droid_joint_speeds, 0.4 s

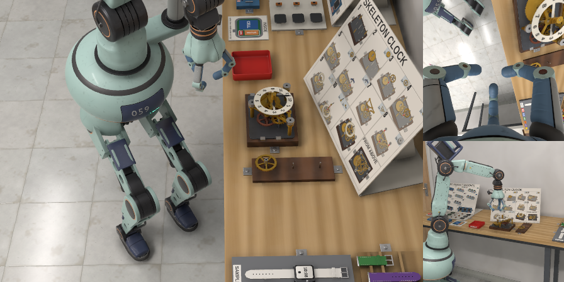R joints -6 -6 102 -1 74 -4, 367 36 196, -3 1 -100, 98 17 -3, 37, tips 0 -31 134, 21 12 133, -21 12 133. Torso joints 148. Base. Camera 1410 -542 1315, -58 32 -75, 53 85 -4

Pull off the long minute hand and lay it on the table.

[0.00, 0.00, 0.00, 0.00, 0.00, 0.00, 0.83, 0.000, 0.015, 0.000, -0.008, -0.003, 0.000, 0.005, -0.003, 0.000, 0.000, 0.021, -0.054, 0.207]
